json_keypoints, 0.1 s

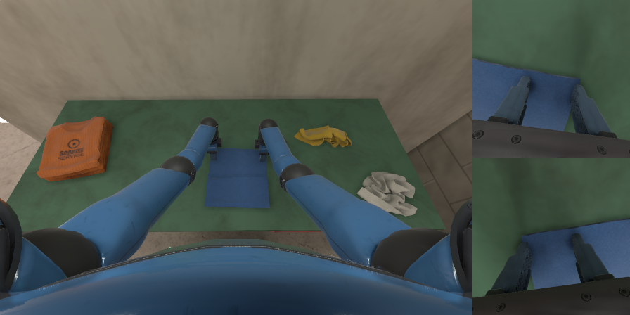R 610 -136 836, 0 0 -100, -100 -1 0, 56. L 619 117 836, 1 0 -100, 100 1 1, 56. Base. Head 0 60. Camera 95 0 1699, 50 0 -87, 0 -100 0
{"right": {"points": [609.9, -135.8, 955.9, 648.1, -135.5, 836.0, 572.2, -136.2, 835.8]}, "left": {"points": [617.7, 116.4, 956.3, 656.6, 117.0, 836.6, 580.4, 116.2, 836.0]}, "base": [0.0, 0.0, 0.000], "head": [-0.001, 1.051]}

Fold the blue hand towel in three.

{"right": {"points": [607.4, -135.8, 953.5, 640.3, -135.6, 833.5, 574.4, -136.1, 833.5]}, "left": {"points": [614.9, 115.4, 953.9, 648.9, 115.9, 834.1, 582.6, 115.3, 833.7]}, "base": [0.0, 0.1, 0.000]}
